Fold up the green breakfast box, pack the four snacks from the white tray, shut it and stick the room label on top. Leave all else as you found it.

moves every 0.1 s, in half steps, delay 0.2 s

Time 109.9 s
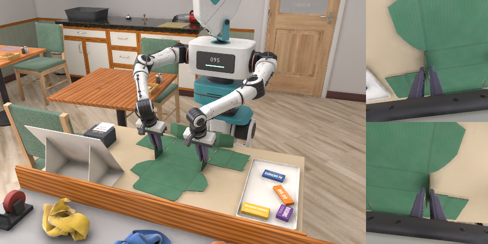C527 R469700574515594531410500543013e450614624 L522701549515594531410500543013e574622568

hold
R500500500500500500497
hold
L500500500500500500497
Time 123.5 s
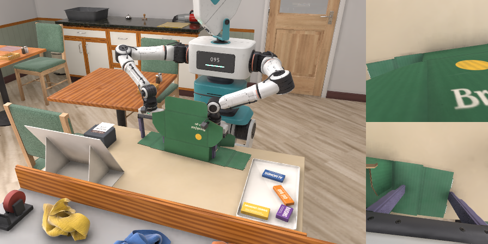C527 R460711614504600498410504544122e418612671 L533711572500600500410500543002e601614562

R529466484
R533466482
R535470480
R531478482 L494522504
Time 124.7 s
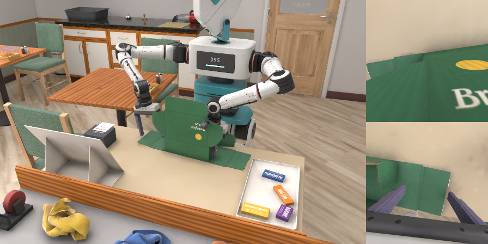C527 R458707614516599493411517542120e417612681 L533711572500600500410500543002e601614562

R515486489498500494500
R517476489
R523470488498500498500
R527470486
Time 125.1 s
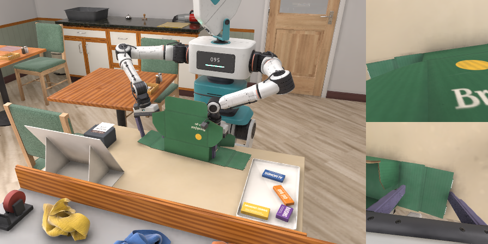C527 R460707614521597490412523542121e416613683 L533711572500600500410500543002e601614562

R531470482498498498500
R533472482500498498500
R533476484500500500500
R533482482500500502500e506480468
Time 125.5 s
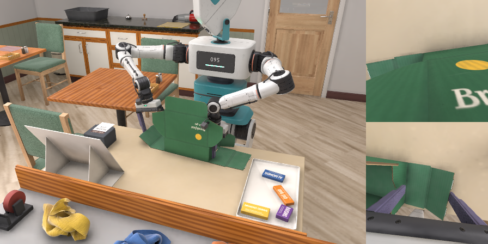C527 R463700612520598490412522542120e417611681 L533711572500600500410500543002e601614562

R535486480502500504500
R535490482504500504500
R535492482
R535492480498500496500
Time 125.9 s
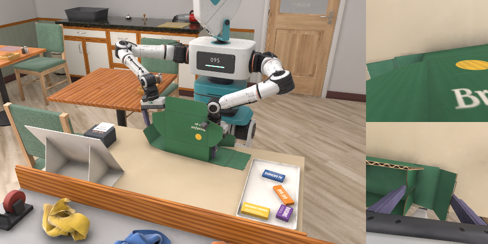C527 R470695608517598491411519542120e418607673 L533711572500600500410500543002e601614562

R535494480493500485500
R538498479490500477500
R535506480486500471500
R531512484484498467500
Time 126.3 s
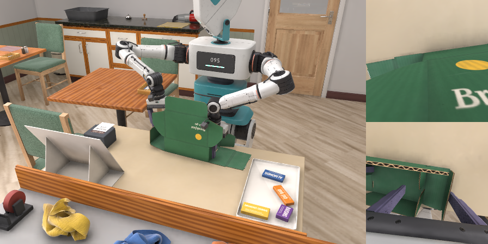C527 R478693605520598490412522542120e420607668 L533711572500600500410500543002e601614562

R521516489484498465500
R511518493486500467500
R504520494490502477500
R502520496493502487500
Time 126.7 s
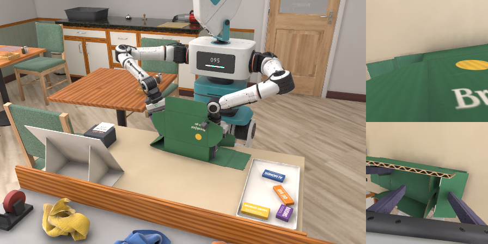C527 R484695602542589481420546538120e417614675 L533711572500600500410500543002e601614562

R502514496496500494500
R498504498500500498500
R486482505504500506500e498482504
R471466514507500515500e499468512
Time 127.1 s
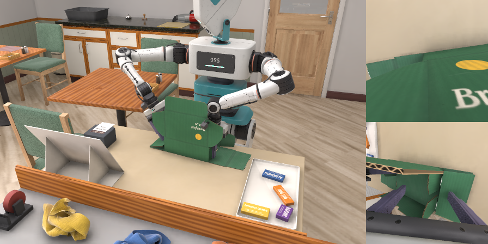C527 R485698601551582475426557535120e417618680 L533711572500600500410500543002e601614562

R460480521511500521500
R456506527514500525500
R466532524516500529500
R483552519516500531495
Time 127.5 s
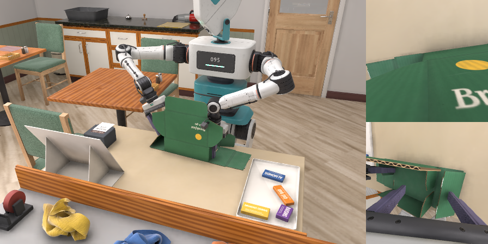C527 R480693605543588479421548538120e416614682 L533711572500600500410500543002e601614562

R495560512514500531500
R501554508512500527500
R504532504509500517500
R500512500
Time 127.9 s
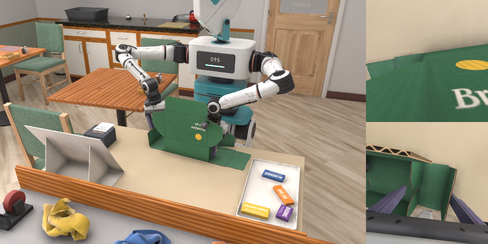C527 R475703609521597489412524542115e418612672 L533711572500600500410500543002e601614562

hold
hold
hold
hold
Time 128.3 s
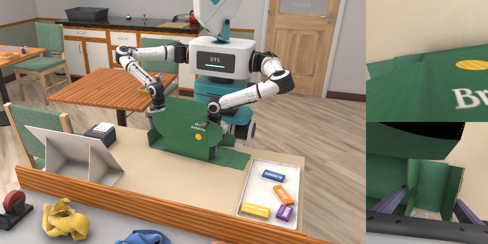C527 R476707610514599493411516543115e420613666 L533711572500600500410500543002e601614562

hold
hold
R500502500
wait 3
R502518498505500510495e510494467
R506534498509500517490e525498436
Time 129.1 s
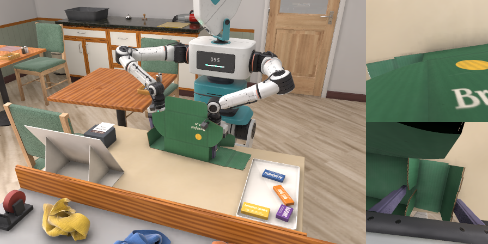C527 R476707610514599493411516543115e419613666 L533711572500600500410500543002e601614562

R506524494505500512500
R508506495500500500500
R508492495495500488500
R508480495489500479500
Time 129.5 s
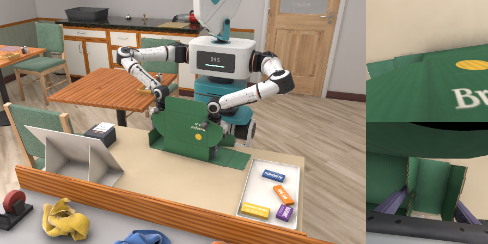C527 R476711610505600497410505543106e423612658 L533711572500600500410500543002e601614562

R506468494486500471500
R506460496484500465500
R508456495483500463500
R508454495482500465500
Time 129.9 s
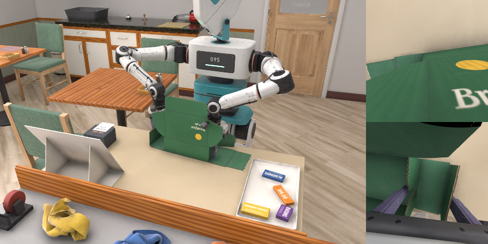C527 R476707610517598492412519543106e419612667 L533711572500600500410500543002e601614562

R513452491484500467500
R517450489484500469500
R525452486484500469500
R531456482484500467500
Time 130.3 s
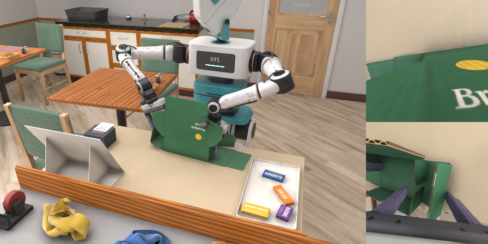C527 R477698610540590481419544539106e416615685 L533711572500600500410500543002e601614562

R540466479482500467500
R538480479484500469488
R531488482486500473500
R523498486489500479474
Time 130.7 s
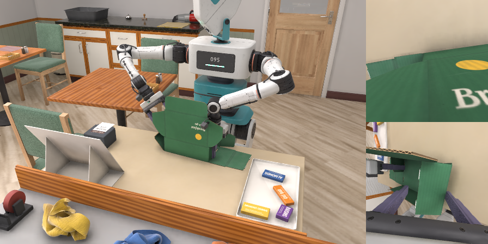C527 R483688607558576472431564533105e416617693 L533711572500600500410500543002e601614562

R513508491495500488500
R504514496498500496460
R498516498
R498516500502500502486
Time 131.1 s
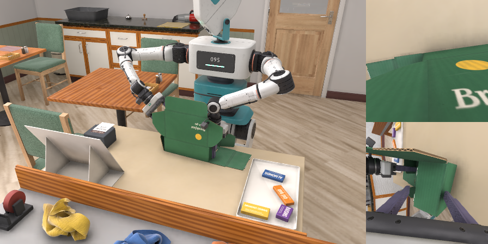C527 R488687605569565467441576528086e416620693 L533711572500600500410500543002e601614562

R498518500505500508500
R502516498507500515496e498484478
R500518498512500523500
R502520498516498529500
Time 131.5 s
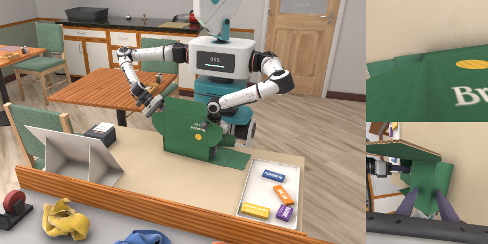C527 R487691605567567468439574529052e416620692 L533711572500600500410500543002e601614562

R500520498519498537500
R500520498521500544500
R502520496523502548500
R502520496523500548497e539450378
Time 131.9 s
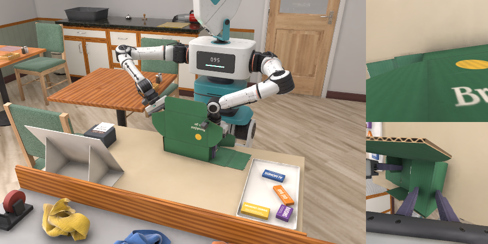C527 R487694605550583477425555536048e416614681 L533711572500600500410500543002e601614562

R500520494521500546500
R498524496519500541494
R498530498516500531500
R498534500508500523491
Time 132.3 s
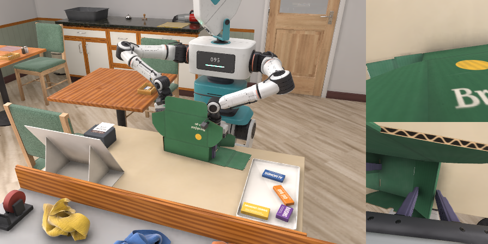C527 R488698604517598492411519542048e424604656 L533711572500600500410500543002e601614562

R494530506491500519500
R495528510473500518490
R493528516468498522500
R494524522470498524490
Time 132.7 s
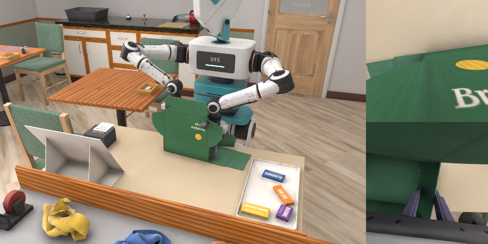C527 R487702604496600494410499543035e432602643 L533711572500600500410500543002e601614562

R494524524474498524490e527518460
R494522524479496521490e533528458
R492520522489498515490e518534473
R491518519501500510490e507528486
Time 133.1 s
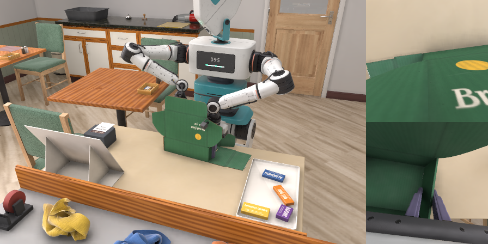C527 R486704605482593467410498543024e435603640 L533711572500600500410500543002e601614562

R491518517508500507490
R493518516
R495520516
R495522514
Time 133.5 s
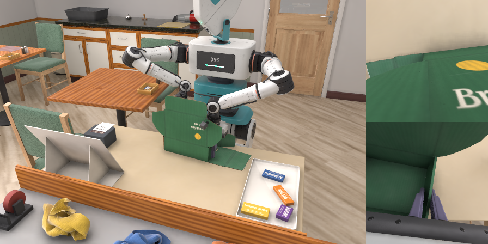C527 R485704607478588459410498543015e435607639 L533711572500600500410500544002e601614562

R497526514510500505494
R497528514
hold
hold
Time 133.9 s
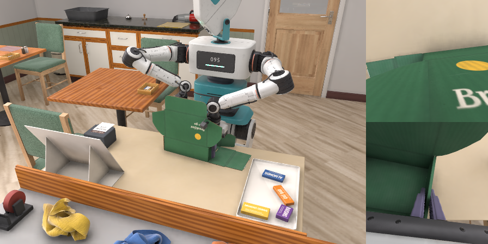C527 R485705607478588459410497543011e435608639 L533711572500600500410500544002e601614562

hold
hold
hold
hold
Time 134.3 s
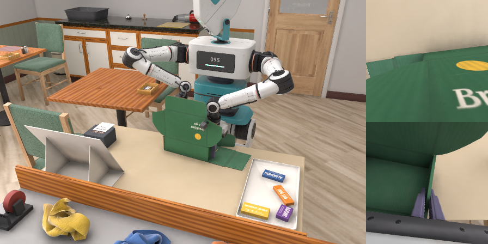C527 R485705607477588459410497543010e435608638 L533711572500600500410500544002e601614562

hold
hold
R499520510 L502512500500500500524
L500502500500500500528
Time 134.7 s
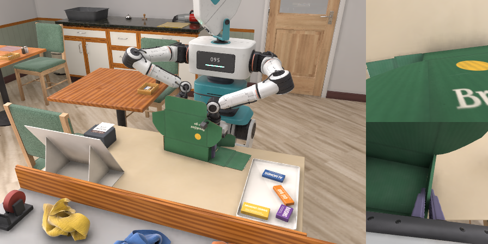C527 R485706607477588459410497543010e435608638 L533711572500600500410500544002e601614562

L500500500
hold
hold
hold
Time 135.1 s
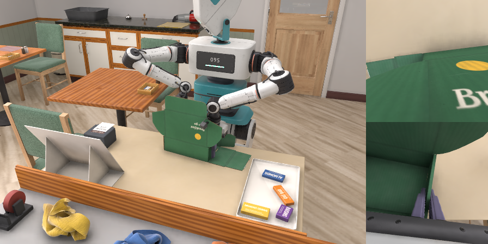C527 R485706607477589459410496543009e435608638 L533711572500600500410500544002e601614562

hold
hold
hold
L498500500498500502503
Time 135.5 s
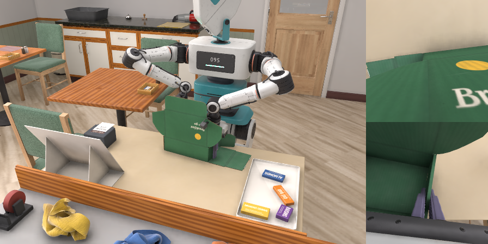C527 R485706607477589459410496543009e435608638 L533711572500600500410500544028e601614562

L496498502489502507500
L494494506481502515503
L491492507479502519500
L491490507479502519503
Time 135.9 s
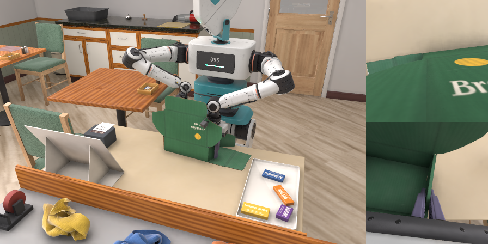C527 R485706607477589459410496543009e435608638 L532711573498600496410499544033e602613562

L489488507477502516500
L485488509481502517520
L469484514497506520500e504498502
L455482517511508519500
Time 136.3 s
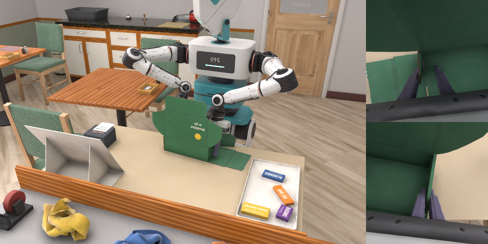C527 R485706607477589460410496543009e435608638 L530708574484596479411495546039e604612562

L451486515513506513500
L453494509512504507500
L454500501
L458502493502500502500
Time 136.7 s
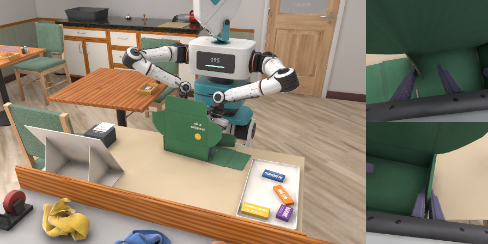C527 R485706607477589460410496543009e435609638 L522705577471594482415483549060e605612562

L465500487
L473500486
L487502489
L496502496
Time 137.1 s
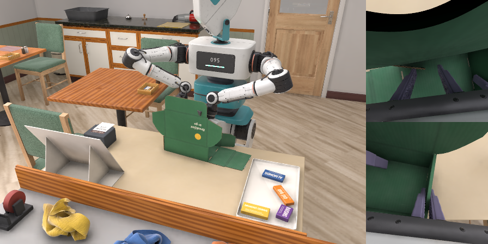C527 R485706607477589460410496543009e435609638 L513705577470594485415480549059e599613562

hold
L500496496500500500494
L512476503
L525452510498500500481
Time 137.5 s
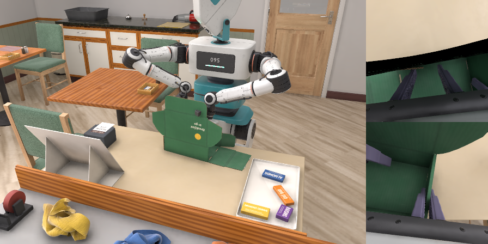C527 R485706607477589460410496543009e435609638 L511705576470594486415480549059e598613562

L537426521
L534410528502500498464
L487428535509500493500e479448509
L433456539513500485486
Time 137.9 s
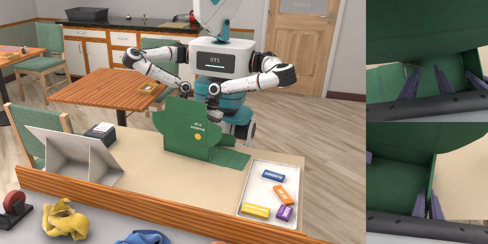C527 R485706607477589460410496543010e435609638 L517692579469594485415480549030e603607562

L401474543515500481500
L393486545517500483494
L395506545513498489500
L401524543508498495500
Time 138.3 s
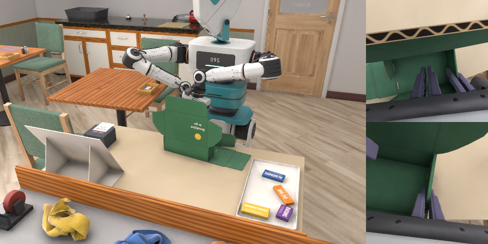C527 R485706607477589460410496543009e435609638 L502682588480598495413485547000e588600565

L419530536504500498500
L442530526
L469520512
L490508501
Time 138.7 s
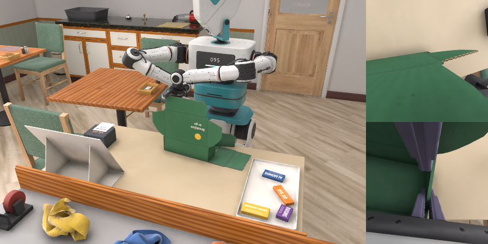C527 R485706607477589460410496543009e435609638 L483687597485599501412487546000e564605573

hold
hold
hold
hold
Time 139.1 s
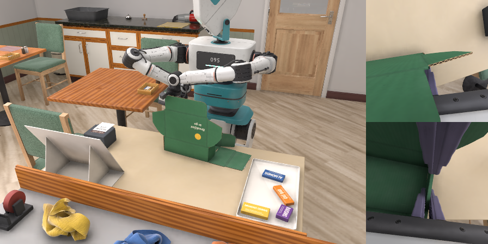C527 R485706607477589460410496543009e435609638 L480688598484599500412486546000e561607575

hold
hold
L500500498
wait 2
L506512496
L510522495500502500500
R497518508 L508526497
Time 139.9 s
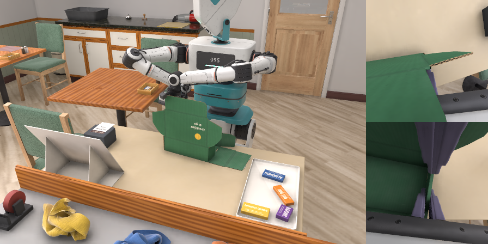C527 R485706607477589460410496543009e435609638 L480688598484599500412486546000e561607575

R497520508e500520496 L502526498
Re500522496 L500528500
L500534500
R499520508 L500538500
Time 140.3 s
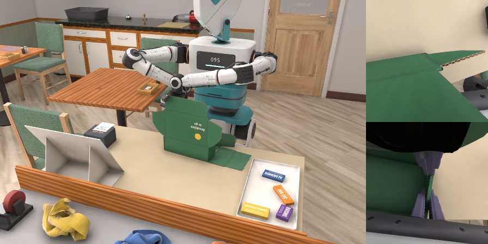C527 R485706607477589460410496543010e435610639 L482692597483599500413485546000e562609574

L500540500
hold
L500542500
hold
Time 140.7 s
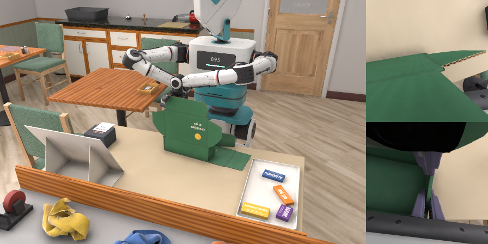C527 R485706607477588460410496543010e434610639 L482692597483599501413485546000e562609574

L500542500
hold
L500542500
hold
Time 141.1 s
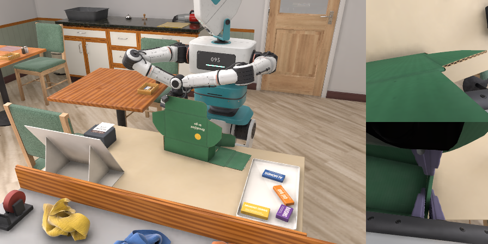C527 R485707607477588460410496543010e434611639 L482692597483599501413484546000e562609574

hold
hold
hold
L500544500
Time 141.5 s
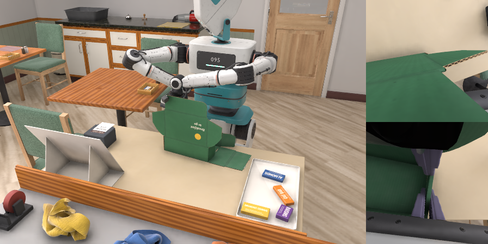C527 R485707607477588460410496543010e435611639 L482692597483599501413485546000e562610574

L500548500
hold
hold
hold
